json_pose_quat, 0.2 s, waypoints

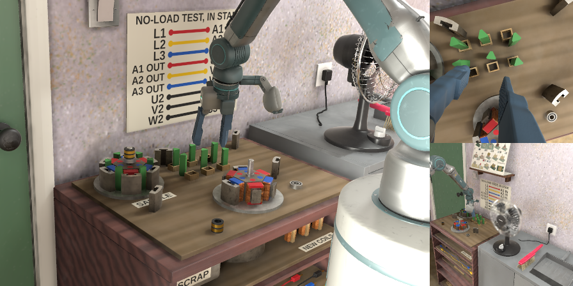R 618 -194 114, 13 -12 -98, -66 -75 1, 54. Camera -204 929 604, 56 -75 -34, -79 -61 6
{"arm": {"position": [0.618, -0.194, 0.114], "rotation": [0.034, 0.933, -0.349, 0.082], "gripper": 0.054}}

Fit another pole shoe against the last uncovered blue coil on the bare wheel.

{"arm": {"position": [0.678, -0.182, 0.107], "rotation": [0.052, 0.923, -0.355, 0.140]}}
